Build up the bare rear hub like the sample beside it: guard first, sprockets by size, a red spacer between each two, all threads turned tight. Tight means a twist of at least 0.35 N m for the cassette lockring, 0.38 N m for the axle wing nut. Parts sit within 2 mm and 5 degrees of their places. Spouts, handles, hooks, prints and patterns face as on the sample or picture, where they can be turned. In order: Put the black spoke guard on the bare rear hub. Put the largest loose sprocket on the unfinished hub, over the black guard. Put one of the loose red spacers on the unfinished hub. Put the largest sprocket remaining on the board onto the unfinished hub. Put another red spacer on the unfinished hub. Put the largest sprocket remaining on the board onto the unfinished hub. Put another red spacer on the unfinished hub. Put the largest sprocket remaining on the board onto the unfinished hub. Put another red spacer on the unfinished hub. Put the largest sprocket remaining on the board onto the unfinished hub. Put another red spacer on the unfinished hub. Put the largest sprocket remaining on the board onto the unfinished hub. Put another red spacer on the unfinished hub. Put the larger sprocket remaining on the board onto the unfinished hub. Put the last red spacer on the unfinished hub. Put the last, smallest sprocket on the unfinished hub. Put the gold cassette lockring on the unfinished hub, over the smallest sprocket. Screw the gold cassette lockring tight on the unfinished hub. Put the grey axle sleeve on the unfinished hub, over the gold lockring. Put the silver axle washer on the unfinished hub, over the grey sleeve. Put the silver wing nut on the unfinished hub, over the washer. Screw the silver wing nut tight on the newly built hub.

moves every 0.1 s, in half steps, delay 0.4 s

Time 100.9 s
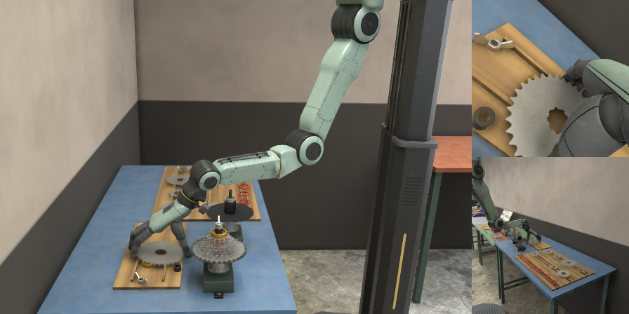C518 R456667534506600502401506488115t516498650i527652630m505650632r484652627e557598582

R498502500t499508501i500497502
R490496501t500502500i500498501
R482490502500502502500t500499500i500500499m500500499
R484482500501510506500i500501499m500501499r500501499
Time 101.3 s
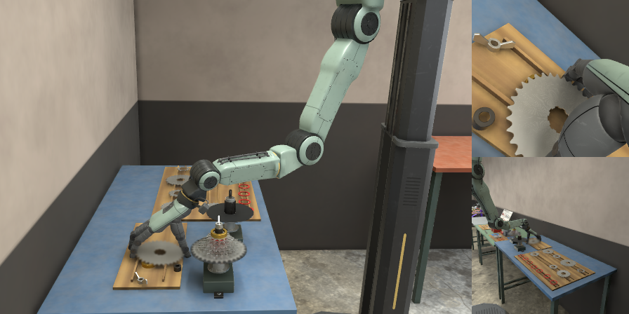C518 R456667534506600502401506488115t515500650i528653630m505651631r484652627e557598582

R488476499501518510500t501500500i500502498m500502498r500502498
R494480505499524514500i500502498m500502498r500502498
R501488508500528516500t501496499r500502498
R503496508502526516500i499500500m500501500r500501500
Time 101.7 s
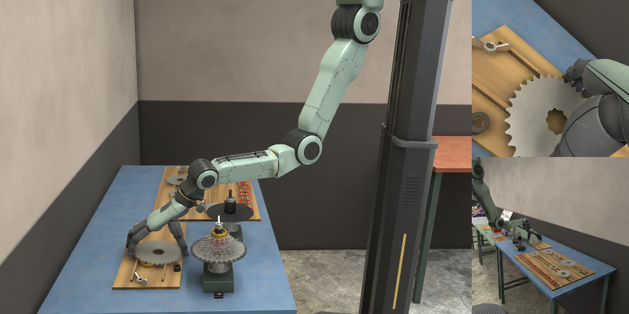C518 R453666534505600502401505490115t515497650i528652629m505651631r484652627e555597582

R503500508501522512500t501493499i500498502m500499502r500499501
R502502504501512506500t502489496i500497503m500498502r500498502
Rt502486494i500496504m500497503r500497503
R500500500t502484492i500496503r500497503
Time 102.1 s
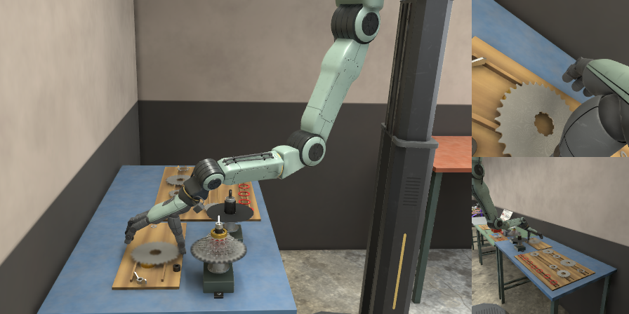C518 R452662535493600503401493512115t516495649i528655627m505653629r483654624e559598581

Rt501487493i500496503m500498503r500497503
Ri500497502m500497502r500497502
Rt500497498i500497503m500497503r500497502
Ri500497502m500497502r500497502
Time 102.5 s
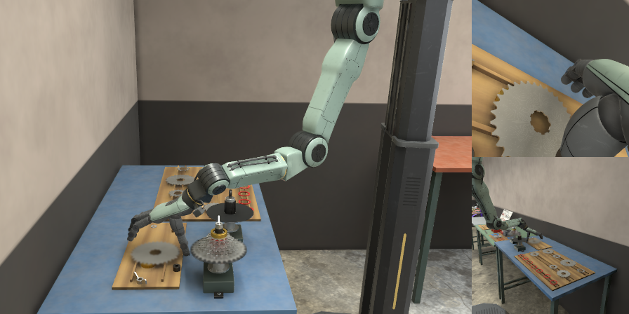C518 R452662536490599503402490517115t519483645i527651631m505651632r483652627e560599580

Ri500497503m500497503r500497503
Ri500497502m500497502r500497503
Ri500497503m500497503
Ri500497502m500497502r500497502
